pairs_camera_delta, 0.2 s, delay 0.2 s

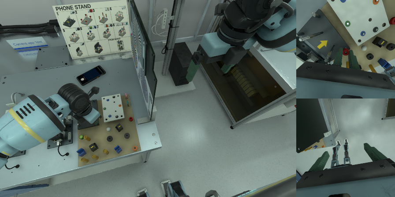R 176 -76 404, -4 50 87, 95 -24 18, 110. L -246 99 624, -4 50 87, 81 52 -26, 19. Base. Camera 655, 4 -50 -87

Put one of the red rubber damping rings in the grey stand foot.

R: position x=+0 y=+0 z=+0 | L: position x=-1 y=+9 z=+16 rotation rx=+0.1 ry=+0.0 rz=+0.0 grip=-8 | base forward=+0 left=+0 turn_left=+0.0
